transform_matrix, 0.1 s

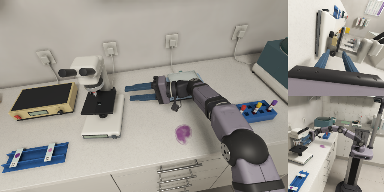R 292 -646 1041, 94 -28 -20, 22 4 97, 54. Camera 278 -136 1530, -6 -70 -71, -99 15 -6
matrix: 0.267 0.223 0.937 0.292 0.958 0.039 -0.283 -0.646 -0.100 0.974 -0.203 1.041; gripper: 0.054

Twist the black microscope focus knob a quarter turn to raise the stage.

matrix: 0.395 0.112 0.912 0.317 0.918 -0.064 -0.390 -0.673 0.014 0.992 -0.128 1.030
